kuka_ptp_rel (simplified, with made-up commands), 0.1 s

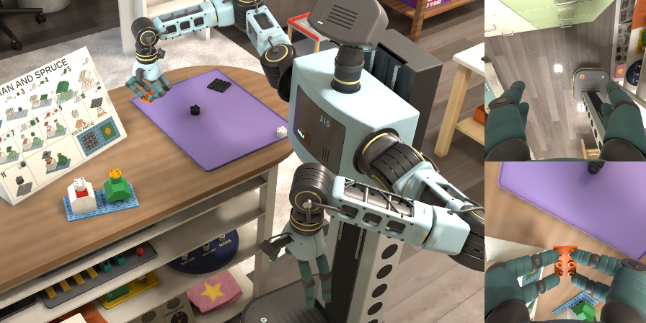R joints 66 108 -74 100 -84 82 46, 314 -574 138, 0 -1 -100, -60 80 0, 14, tips 18 -15 109, 19 16 109, -19 15 109, -19 -15 109. L joints 151 76 -129 120 111 -102 131, 369 323 287, 0 0 -100, 0 -100 0, 112, tips 19 66 131, 19 -66 131, -19 -66 131, -19 66 131. Torso joints 639. Base. Camera 891 979 1231, -39 -67 -63, -88 48 3

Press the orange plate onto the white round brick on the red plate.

R: PTP_REL {A1 -0.07, A2 -4.45, A3 1.65, A4 -0.95, A5 -1.17, A6 2.07, A7 0.22}
R: GRIP(0.0)
